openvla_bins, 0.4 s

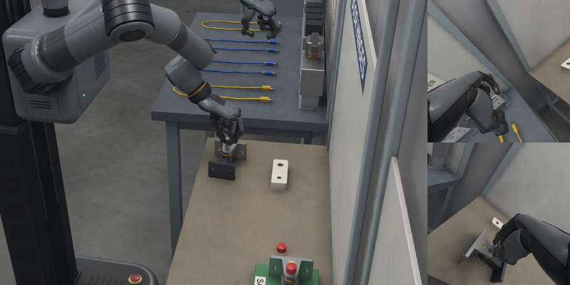R 35 -13 1638, 5 87 48, 98 5 -20, 4, tips 16 37 123, 24 57 124, 6 57 124, -14 43 57. L 137 -306 1802, 1 85 53, -98 -10 18, 21, tips 17 -20 108, 26 -72 109, 6 -44 75, -13 -41 66. Base. Camera 946, 0 -85 -53

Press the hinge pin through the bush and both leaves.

128 139 135 128 128 128 0 128 128 128 128 128 128 128 128 128 128 128 128 128 128 128 128 128 128 55 128 128 128 128 128 128 128 128 128 128 128 128 128 128 128
